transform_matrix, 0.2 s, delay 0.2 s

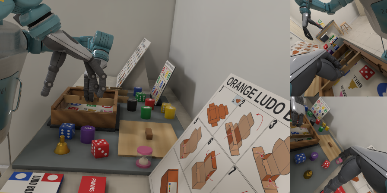R 455 -322 184, 0 0 -100, 94 34 0, 96, tips 15 -12 123, 21 106 124, 4 106 125. L 457 1 79, -3 -4 -100, 6 100 -4, 1, tips 16 -40 124, 21 -56 125, 4 -55 125. Base. Camera 557 -915 347, 10 96 -26, 99 -8 10
right matrix: -0.337 0.942 0.000 0.455 0.942 0.337 0.000 -0.322 0.000 0.000 -1.000 0.184; gripper: 0.096; thumb: 0.015 -0.012 0.123; index: 0.021 0.106 0.124; middle: 0.004 0.106 0.125
left matrix: -0.998 0.062 -0.032 0.457 0.063 0.997 -0.039 0.001 0.029 -0.041 -0.999 0.079; gripper: 0.001; thumb: 0.016 -0.040 0.124; index: 0.021 -0.056 0.125; middle: 0.004 -0.055 0.125
base: 0.000 0.000 0.000

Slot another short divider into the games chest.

right matrix: -0.337 0.942 0.001 0.455 0.942 0.337 0.000 -0.322 0.000 0.001 -1.000 0.185
left matrix: -0.998 0.062 -0.032 0.456 0.063 0.997 -0.038 0.002 0.029 -0.040 -0.999 0.071; gripper: 0.000; thumb: 0.018 -0.054 0.119; index: 0.020 -0.046 0.122; middle: 0.004 -0.051 0.123
